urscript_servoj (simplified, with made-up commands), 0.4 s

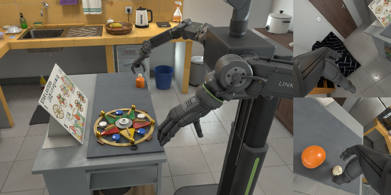R joints 31 84 -64 59 119 -35 -31, 386 -663 88, -17 4 -99, 97 -18 -17, 55, tips 12 5 104, 20 72 105, 5 73 106, -8 33 55, -18 33 50. L joints 56 119 -39 124 105 -61 16, 358 430 427, 0 0 -100, -100 0 0, 81, tips 13 10 103, 18 -89 104, 3 -90 105, -11 -90 102, -24 -88 86. Torso joints 854. Base. Camera 488 894 830, -8 -85 -52, -99 10 0
right: servoj([0.5487, 1.4623, -1.1163, 1.0248, 2.0833, -0.6125, -0.5332])
right: rq_move(82)
right: set_thumb([0.012, 0.005, 0.104])
right: set_index([0.020, 0.072, 0.105])
right: set_middle([0.005, 0.073, 0.106])
right: set_ring([-0.008, 0.033, 0.055])
right: set_little([-0.018, 0.033, 0.050])
left: servoj([0.9724, 2.0709, -0.6816, 2.1686, 1.8262, -1.0678, 0.2829])
left: rq_move(0)
left: set_thumb([0.013, 0.010, 0.103])
left: set_index([0.018, -0.089, 0.104])
left: set_middle([0.003, -0.090, 0.105])
left: set_ring([-0.011, -0.090, 0.102])
left: set_little([-0.024, -0.088, 0.086])
set_torso([0.854])
set_base([0.000, 0.000, 0.0000])

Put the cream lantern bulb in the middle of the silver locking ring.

right: servoj([0.5235, 1.4396, -1.1035, 0.9353, 2.1628, -0.6367, -0.6424])
right: rq_move(83)
right: set_thumb([0.012, 0.006, 0.104])
right: set_index([0.020, 0.073, 0.105])
right: set_ring([-0.008, 0.034, 0.055])
right: set_little([-0.018, 0.033, 0.049])
left: servoj([0.9717, 2.0709, -0.6807, 2.1692, 1.8253, -1.0682, 0.2839])
set_base([0.000, 0.000, -0.0002])
